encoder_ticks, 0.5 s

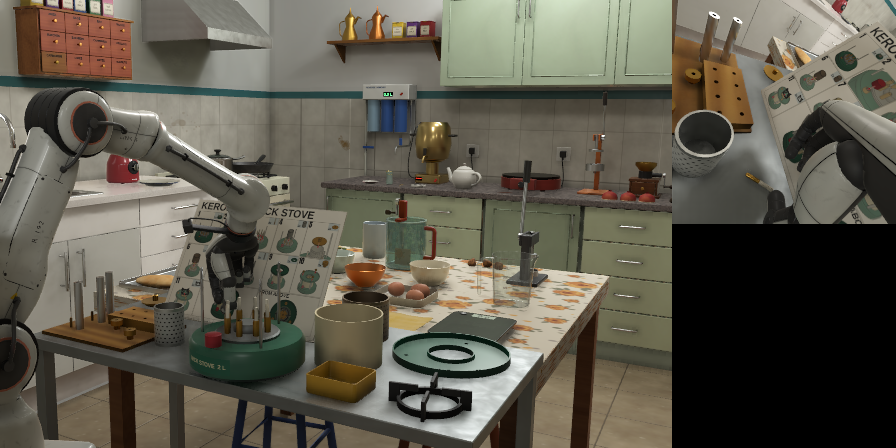R joints 31 19 97 26 57 -96, 636 -201 62, 0 0 -100, 90 43 0, 30, tips 23 29 161, 24 100 158, 8 62 106, -14 57 94, -31 55 85. Torso joints 359. Base. Camera -844 -562 483, 99 8 -15, 8 -100 1
2400,2270,3149,2347,2702,956,30,23,29,161,24,100,158,8,62,106,-14,57,94,-31,55,85,359,0,0,2048

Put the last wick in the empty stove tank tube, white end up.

2400,2280,3164,2375,2674,942,11,24,41,155,26,86,157,8,62,105,-15,57,94,-29,55,85,359,0,0,2048
